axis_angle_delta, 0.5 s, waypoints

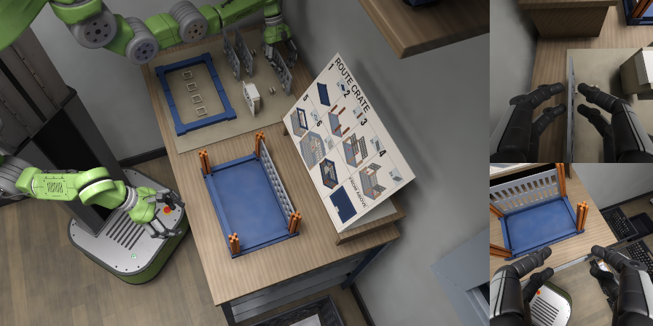R 468 -54 204, 52 30 -80, 50 -87 0, 58, tips 18 -36 146, 18 37 147, -18 37 146, -18 -37 146. L 430 645 108, 46 -31 -83, -63 -77 -6, 19, tips 19 16 147, 18 -19 146, -18 -16 146, -18 17 146. Base. Camera 852 -290 1268, -26 40 -88, 86 52 -2

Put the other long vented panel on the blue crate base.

right position: 0.0 0.0 0.0; gripper: 5.8; thumb: 0.0 0.1 0.0; index: 0.0 0.0 0.0; middle: 0.0 0.0 0.0; ring: 0.0 0.0 0.0
left position: 0.0 0.0 -0.2; rotation: 0.89 -0.02 0.46 0.2; gripper: 0.3; thumb: 0.0 -1.0 0.0; index: 0.0 0.7 0.0; middle: 0.0 0.9 0.0; ring: 0.0 -0.9 0.0
base: 0.0 0.0 0.0
